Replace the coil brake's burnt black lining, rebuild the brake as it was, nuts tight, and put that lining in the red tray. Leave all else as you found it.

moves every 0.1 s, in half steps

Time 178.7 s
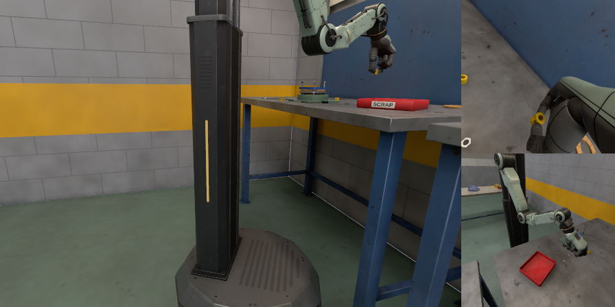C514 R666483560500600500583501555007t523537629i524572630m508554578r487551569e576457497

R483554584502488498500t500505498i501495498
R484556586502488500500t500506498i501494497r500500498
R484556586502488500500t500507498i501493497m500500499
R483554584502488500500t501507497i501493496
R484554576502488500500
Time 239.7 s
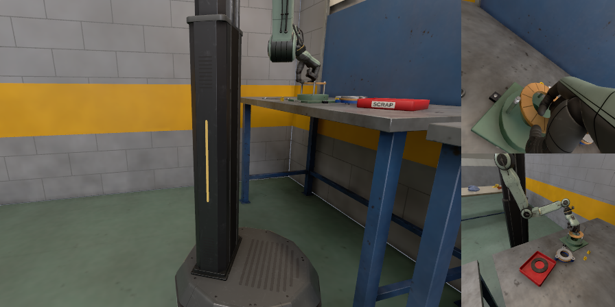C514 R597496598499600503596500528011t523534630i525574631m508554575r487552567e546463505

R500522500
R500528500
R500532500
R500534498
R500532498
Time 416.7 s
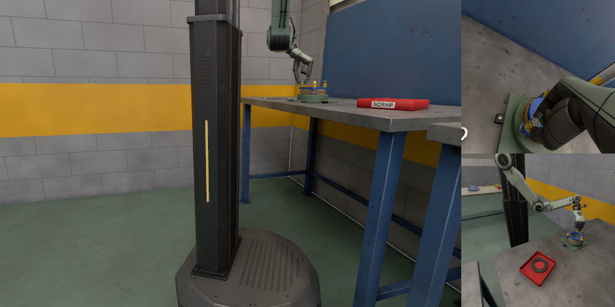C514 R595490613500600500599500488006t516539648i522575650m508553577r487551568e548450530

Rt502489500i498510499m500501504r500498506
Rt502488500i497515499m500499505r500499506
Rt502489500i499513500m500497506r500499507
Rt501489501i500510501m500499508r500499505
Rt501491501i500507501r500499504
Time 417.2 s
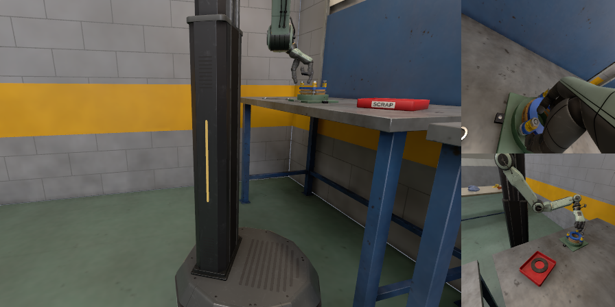C514 R595490613500600500599500488032t519522649i520593650m508552586r487549578e548450529

Ri500503500m500501504
hold
Rr500500501
hold
R500492500
R500480500m500500501
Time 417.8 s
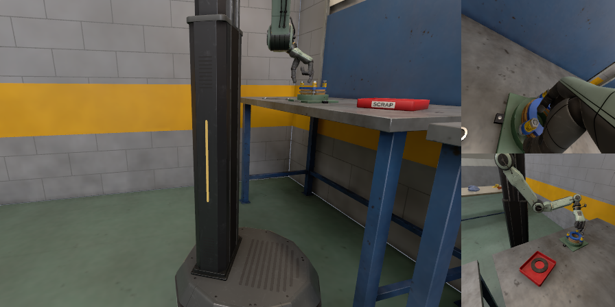C514 R595489613500600500599500488037t520518649i520595650m508552589r487548580e548450530

R502470500500498500500
R504468498500496500500
R519470494500492500500
R543476487500490500500
R562484483500488500500
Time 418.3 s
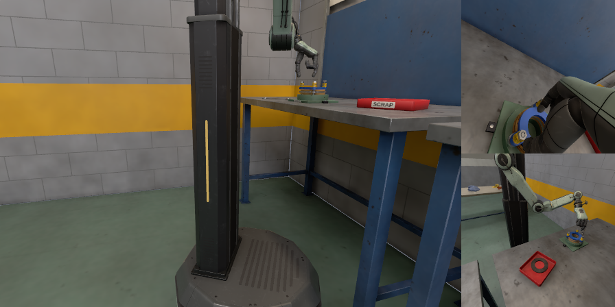C514 R602481611500600500600500494037t520518649i520595650m508552590r487548580e550450529

R576494479500486500500
R576500477500486500500
R566502480500486500500
R549512486500488500500
R527524493500492500500
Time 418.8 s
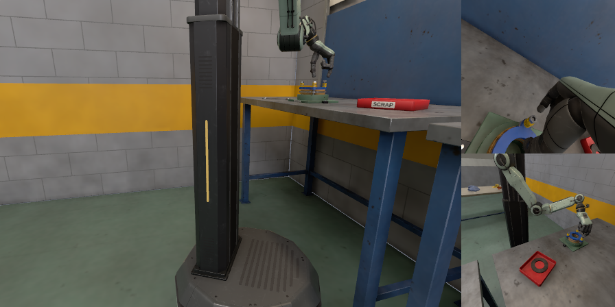C514 R619483606499600500600501507037t520518649i520595650m508552590r487548580e558451525

R512526497500496498500
R502522498502498498500
R500520498
R500518498
R500510500500500500500
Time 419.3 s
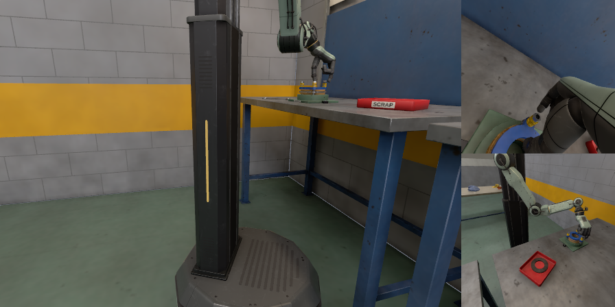C514 R620488606500600500600500509037t520518649i520595650m508552590r487548580e558453522

hold
hold
R500500500
hold
R492500499
R482500498
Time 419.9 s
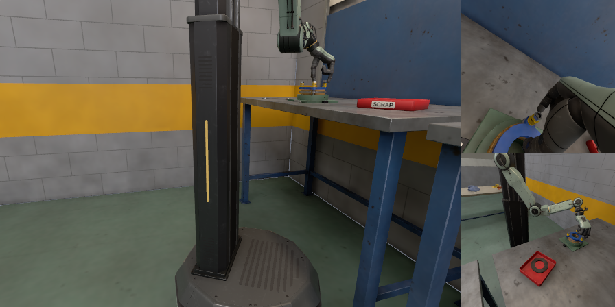C514 R619489606500600500600500509037t520518649i520595650m508552590r487548580e557453522

R481500490500496500500
R485500478500490500500
R483500476500488500500
R476500483500488500500i500494501
R473500493500488500500
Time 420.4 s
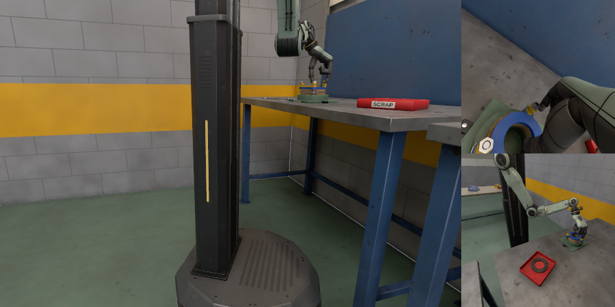C514 R614489601500600500598500517039t520518649i518598650m508552590r487548580e554457516

R475500507500488500500i501492501
R482500518500486500500i502494500
R491500525500486502500
R505502524500488502500
R518500518500488500500i500502500
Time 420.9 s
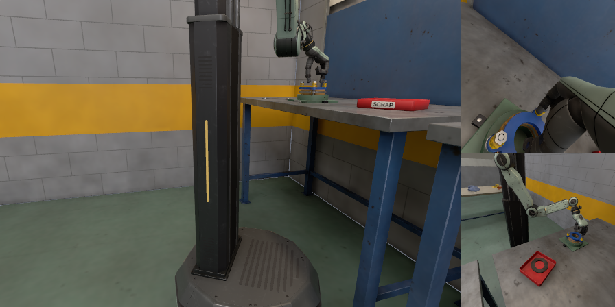C514 R612489606500600500596500529034t520518649i520589650m508552590r487548580e553457516

R523500507500488500500i500504500
R528500495500488500500i499506500
R528500483500488500500i499508500
R523502473500488500500i498508500
R514502464500490500500i497506499
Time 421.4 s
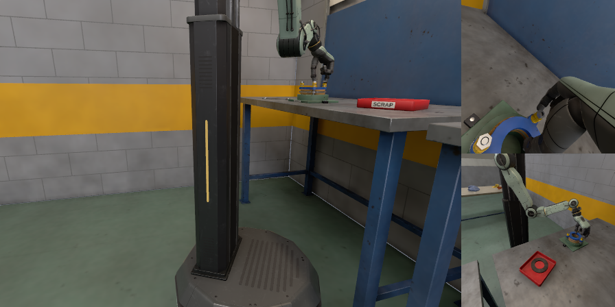C514 R618489604500600500591500541039t520518649i520599650m508552590r487548580e556458514

R500502462500490500500i497500499
R486500469500490500500i498497499
R478500482500490500500i500495500
R475500497500488500500i501496500
R477500509500488500500i501495501
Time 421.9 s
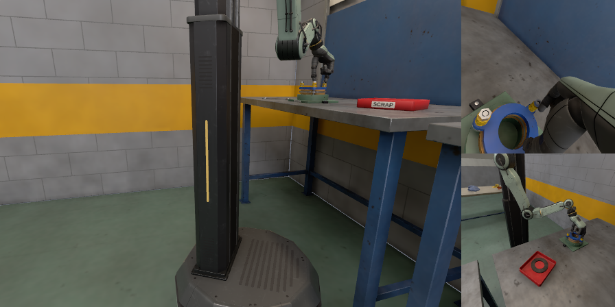C514 R614489598500600500587500549038t520518649i518596649m508552590r487548580e554461507

R484502518500486500500i501495501
R489500529500484500500
R503502528500486500500
R518502520500488502500i500504500
R529500507500488502500i500504500
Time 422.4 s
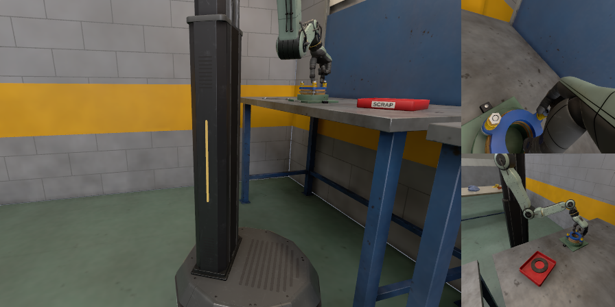C514 R613489604500600500581500559035t520518649i520591650m508552590r487548580e555460509

R532500496500488500500i500504500
R528500485500490500500i499506500
R525500473500490500500
R516500466500490500500i498500499
R500500466500490500500
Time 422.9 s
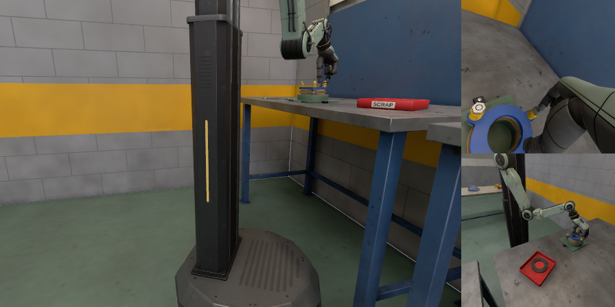C514 R620489599500600500572500569039t520518649i519600650m508552590r487548580e558460507

R487500473500490500500i499495500
R478500484500488500500i500493500
R475502497500486500500i501493500
R477502509500488500500
R480502520500486500500i501499500
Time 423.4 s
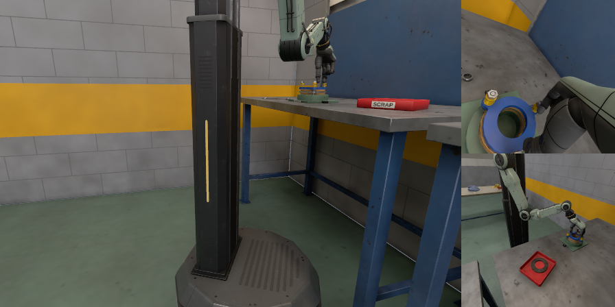C514 R615489596501600501565499576034t520518649i519590649m508552590r487548580e556463502

R491502527498486500500
R507502525498488502500i501504501
R520500520500488502500i500505501
R529500509500488500500i500504501
R532500498500488500500i499505500
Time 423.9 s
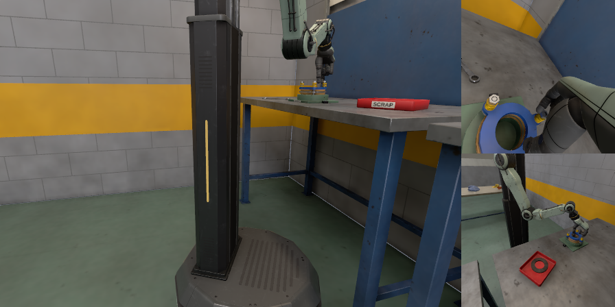C514 R618489602500600500554500584036t520518649i521594651m508552590r487548580e560460506

R531500486502490500500i498505500
R525500475500490500500
R515500470500490500500i498498500
R501500470500490500500i499495500
R487500475500488500500i500494500
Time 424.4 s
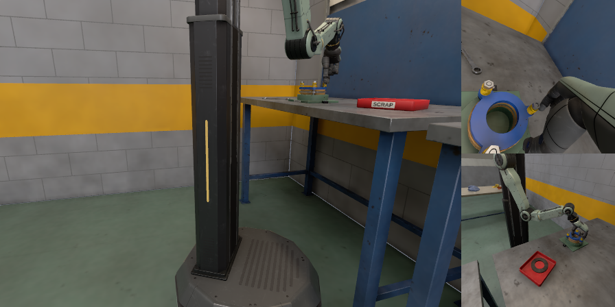C514 R622489595500600500545500589040t520518649i518600650m508552590r487548580e562461503

R478500484500488500500i501492500
R473500497500488500500i502492499
R473502509498486500500i502494499
R480502520498486500500
R493502527500486502500i500502501
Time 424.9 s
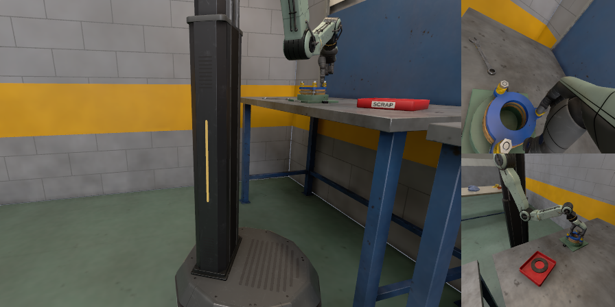C514 R617489596501600500535500594034t520518649i520590649m508552590r487548580e561461502

R511502523500486502500i500503501
R522500518500488500500i499504501
R529498509500490500500i499505500
R536498500500490500500i498508500
R534500502500494500500
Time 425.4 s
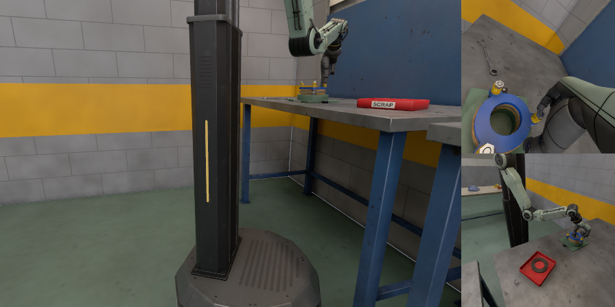C514 R622490600500600500522500597038t520518649i520598650m508552590r487548580e567458507

R525500509i498500500
R511500511i499498500
Ri500498500
hold
hold
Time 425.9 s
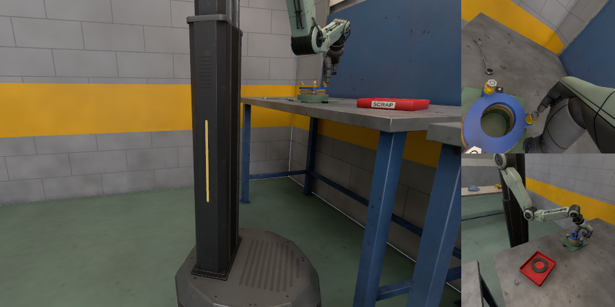C514 R625490602500600500523500597037t520518649i519595650m508552590r487548580e569456509

R475500497
R453500493
R466500488
R496498486
R519500492500500500500
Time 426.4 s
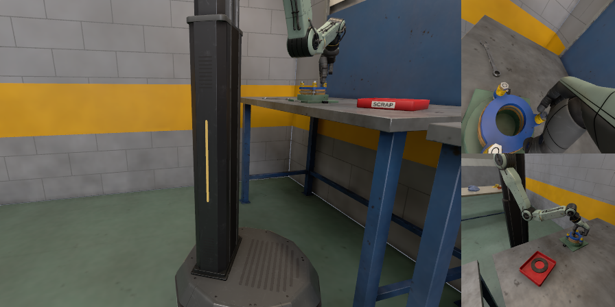C514 R619489600500600500523500597037t520518649i520596650m508552590r487548580e565459506

R528502499i500499500
R530502495500500500500
R524500483i499496500
R515500474
R503500472i500493500
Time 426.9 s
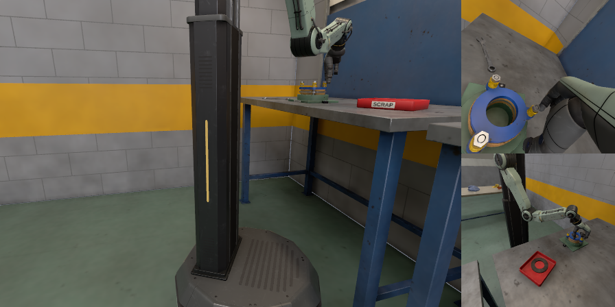C514 R625490597500600500522500597039t520518649i518599650m508552590r487548580e568458506

R489500475i501492500
R480502480i502491500
R471502491i502492499
R470500503
R478500515i501501500
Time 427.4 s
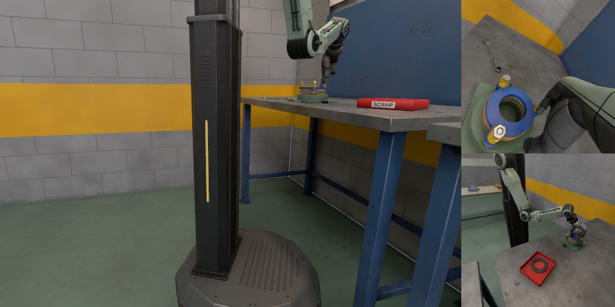C514 R619490594500600500523500597034t520518649i520589649m508552590r487548580e564461502

R489502523i500504501
R501500526i499505501
R511498523i499506500
R520500516i498508500
R529500509i498509500
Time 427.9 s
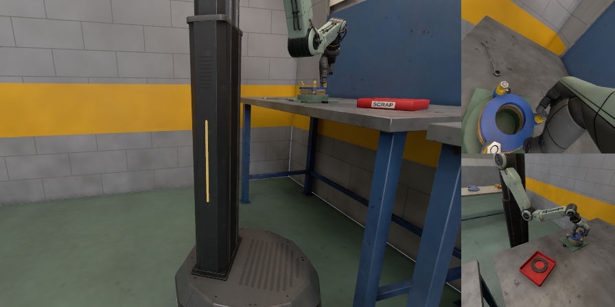C514 R619490600500600500522500598035t520518649i521591650m508552590r487548580e566459506

R534500496i497507500
R528500485
R515500474
R503500472i500497500
R506500479i501495500
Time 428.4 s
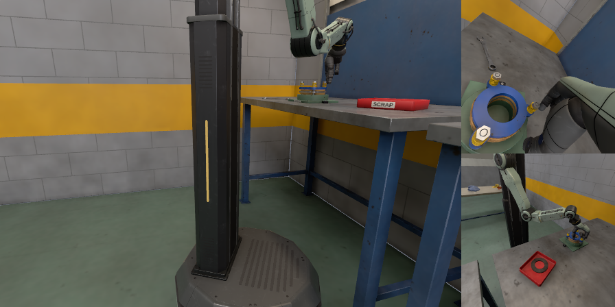C514 R625490596500600500522500597040t520518649i518601650m508552590r487548580e567458505

R511500491i501493500
R512500513i501496500
R511500529
R506498521
hold
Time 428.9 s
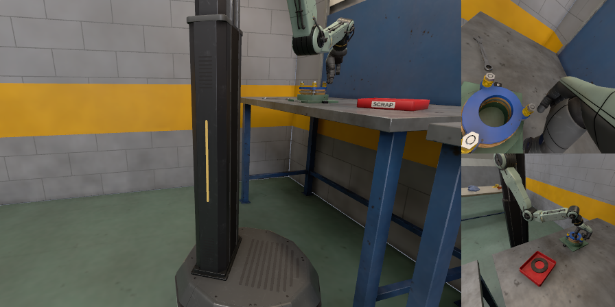C514 R628490599500600500522500597037t520518649i519594650m508552590r487548580e570457507

hold
hold
R494500515500498500500t500501500i501498500
R487502530500494500500t500504500i501495500
R484500536500492500500i500495500
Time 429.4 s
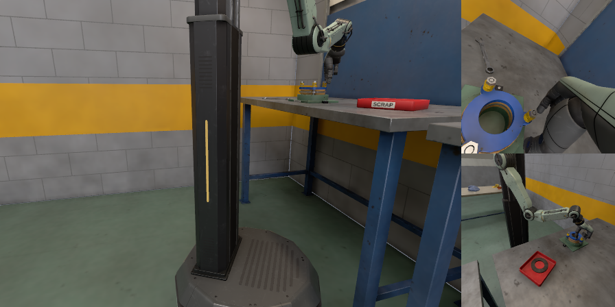C514 R626490602500600500520500598034t519519649i520592650m508552590r487548580e570456509

R484500532500494500500t500504500i500496500
R490500519502494500500t500504500i500496500
R498500504502494500500t500504500i500496500
R502498498500494500500t500505500i500496500
R502498500500494500500t500505500i500496500
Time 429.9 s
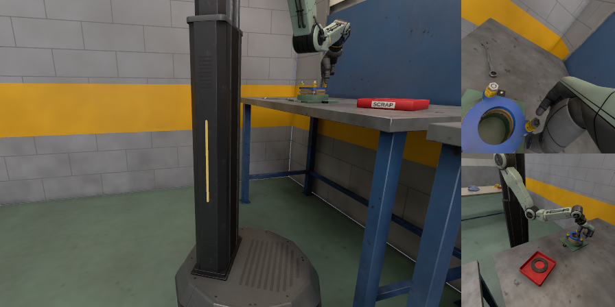C514 R624490606500600500514500599024t519526649i520585650m508552590r487548580e571454512

R500500500500494500500t500505500i500496500
R498502500500494500500t500505500i500496500
R500500500500494500500t500505499i500496500
R502500498500494500500t500505499i501496500
R500500498500494500500t500505500i501496500
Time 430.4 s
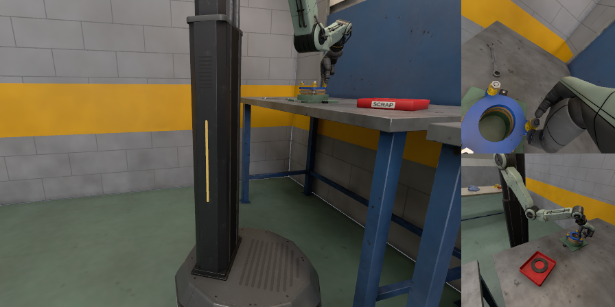C514 R624490606500600500508500600013t520533648i521579650m508552590r487548580e572453512

R500500500500494500500i501496500
R500498500500494500500t500503500i500496500
R500498500500494500500t500504500i500496500
Rt500504500i500496500
R500500500500502500500t499504500i500496500
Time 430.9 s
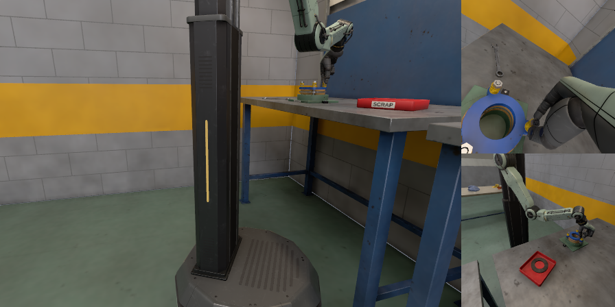C514 R624490606500600500503500600006t520539649i521574650m508552590r487548580e573453513

R500500500500510500500t500504500i500501500
R498500500500522500500t500506498i501494498
R498500498500542500500t502520492i503479492m500500497r500500497
R498502498500558500500t504533486i506466485m500499496r500500496
R498500498500564500500t506536483i507463482
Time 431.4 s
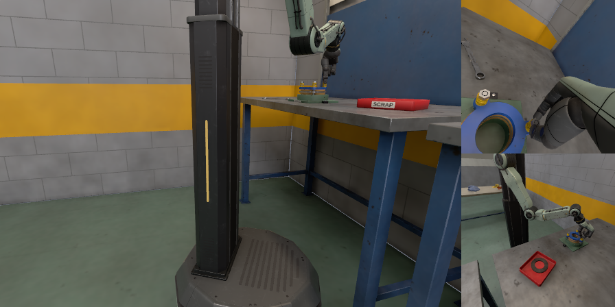C514 R624490606500600500539500592000t517542648i522572649m508552587r487548577e567456511

R498500498500566498500m500500496r500500496
R500500498500566498500m500500496
R500500498500566500500t509535484m500500496r500500497
R500500498498568500500t510535484m500500496r500501497
R498500498498568498500
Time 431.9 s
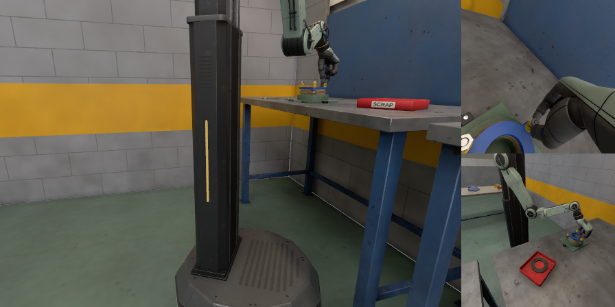C514 R624490606500600500587500550000t517543648i523571649m508552581r487549572e560457513

R498500498500548498500m500500496r500501497
hold
Rt510535483m500501497r500501497
R500500498498500500500
hold
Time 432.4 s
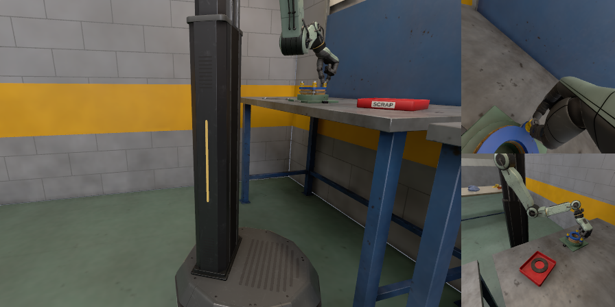C514 R624490606501600500593499536000t517543647i523571649m508553577r487550568e559456517

Rt510535484i506465483m500501499r500501499
hold
R500500498500504502500
R500500498500514502500
R498500500500524500500
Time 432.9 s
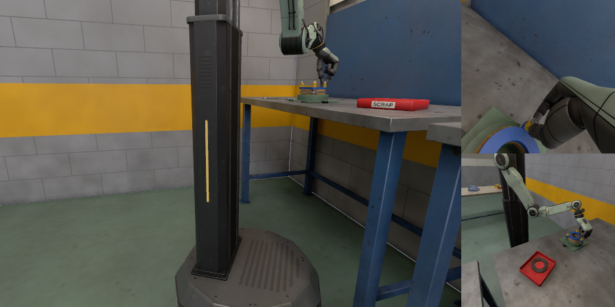C514 R624490606500600500596500529001t520543648i521571650m508554576r487551567e559455517

R498500500500530500500
R498500500500540500500
R498500500498552500500
R498500500498548500500
R498500498498526500500
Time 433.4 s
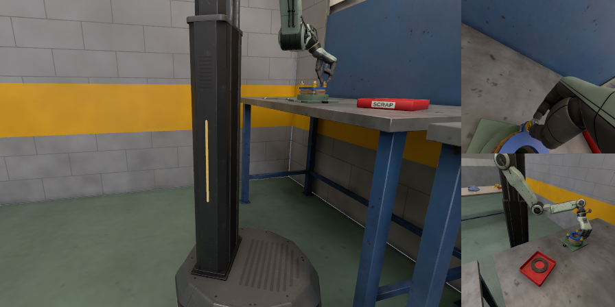C514 R624490606501600500600499491001t518543648i521572650m508554576r487551567e559450526

hold
R500500498
hold
hold
R500500498500510500500
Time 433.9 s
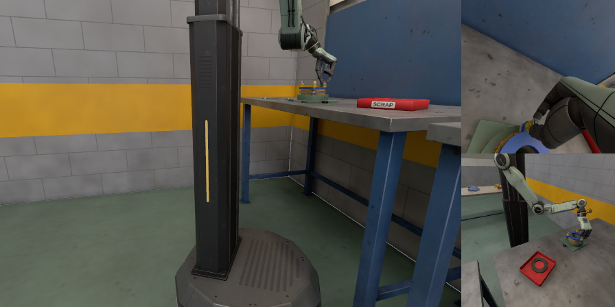C514 R624490606501600500599499489001t519543648i521571649m508554576r487551567e560449527

R498500498500520500500t510536483
R498500498500528502500
R498500498500536502500
R498500500500550500500
R498500500500560500500
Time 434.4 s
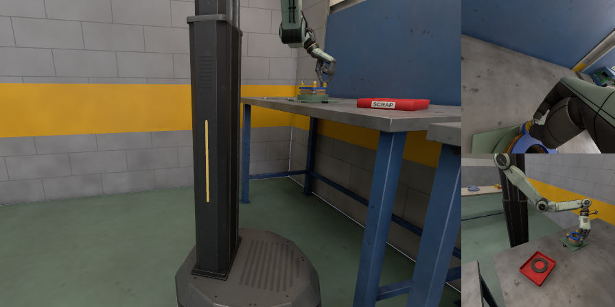C514 R624490606501600500589499453001t518543648i521571650m508554576r487551567e562442535

R498500498498546502500
R498500498498520502500
Rt514536483
hold
Rt514532487i506469486
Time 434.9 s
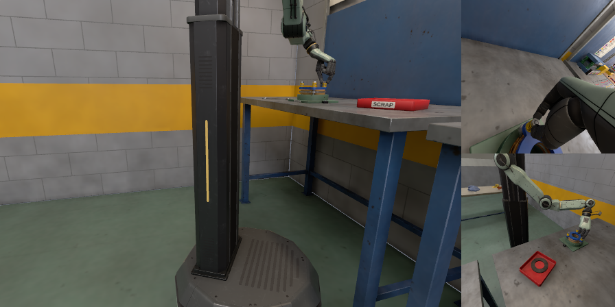C514 R624490606501600500581499441001t516543647i522571649m508554576r487551567e564436541

Rt506515495i502485495
Rt499500500i500499500
Rt499500500i500501500
Rt500500499
Rt500500499i500500499
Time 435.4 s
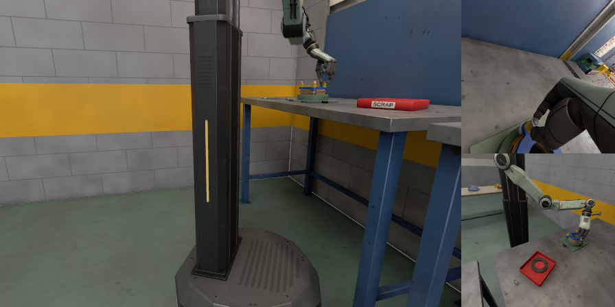C514 R623490606501600499581499441004t515540648i521574650m508554576r487551567e564436541

Rt500499499i500500499
Rt500493500i499504499m500500502r500499502
Rt502490501i498510500r500498506
R500498500t503488501i498514500m500499508r500499507
Rt503492501i499509501m500499505r500499507
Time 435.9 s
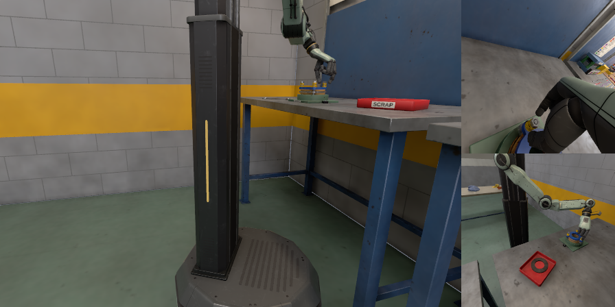C514 R623490606500600500581500441019t517531648i520584649m508553579r487550572e564436541

Ri500502501m499500507r500499506
Ri500498500m499500507r500499505
R500490500t501499501i500498500m500500503
R500478500m500500503
R500472500500496500500t501500500m500500502
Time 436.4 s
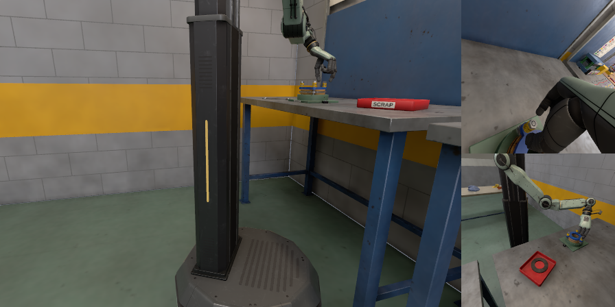C514 R623487606500600500581500441024t519526649i520586650m508552588r487549579e564436541

R498472498500490500500
R493470495500482500500
R489466491500476500500
R480466482500472500500
R469464473500466500500
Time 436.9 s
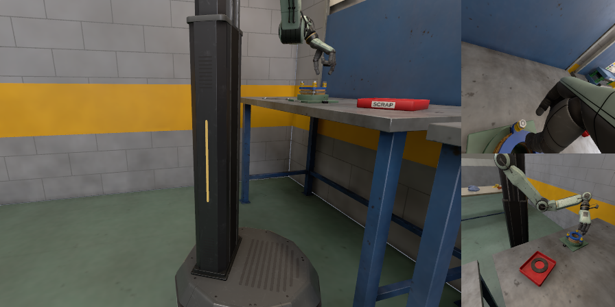C514 R620478603500600500592500460024t519527649i520586650m508552589r487549579e561442535

R462464468500464500500
R460466466500464500500
R460468466498462500500
R460468466498462500500
R460468468500464500500
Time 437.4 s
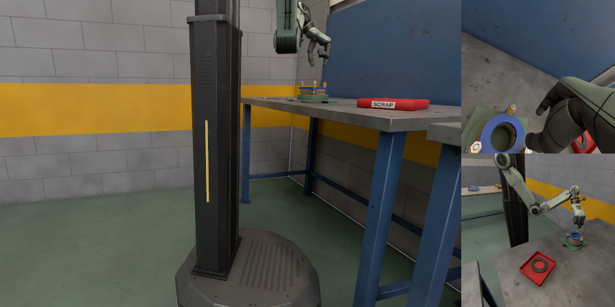C514 R609468594501600500600499496024t519526649i520586650m508552589r487549579e554454522

R460468468500464500500
R464470470498468502500
R469474473498472502500
R476480481500478500500
R482484486500484500500
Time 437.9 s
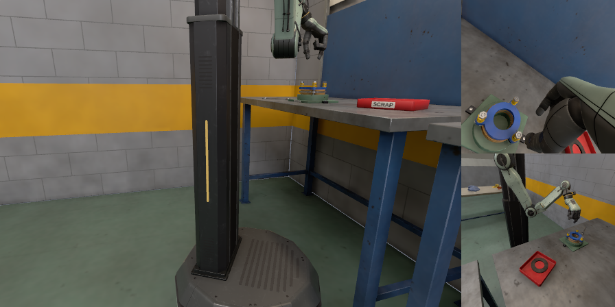C514 R600460587501600501597499523024t519526649i520586650m508552589r487549579e550459514

R489492491498490502500
hold
hold
hold
hold
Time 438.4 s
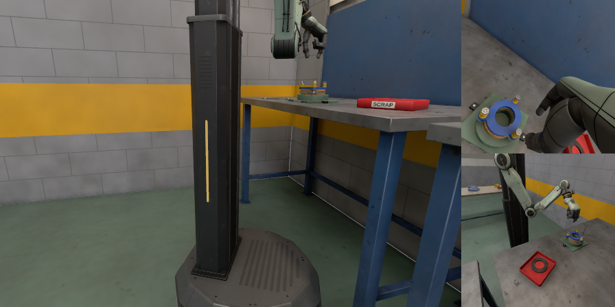C514 R599460586500600500597500526024t519526649i520586650m508552589r487549579e550459513

hold
hold
hold
hold
hold
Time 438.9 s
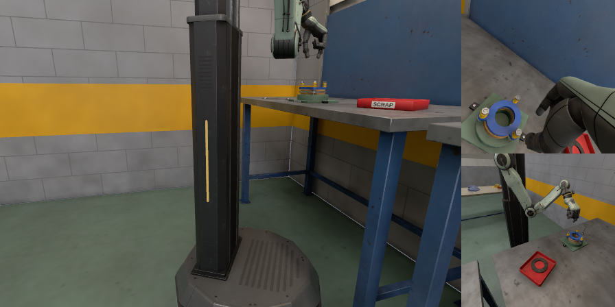C514 R599460586500600500597500525024t519526649i520586650m508552589r487549579e550459513

hold
hold
hold
hold
hold
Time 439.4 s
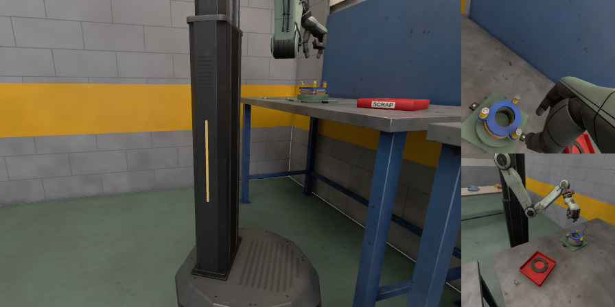C514 R599460586500600500597500525024t519526649i520586650m508552589r487549579e550459513

done
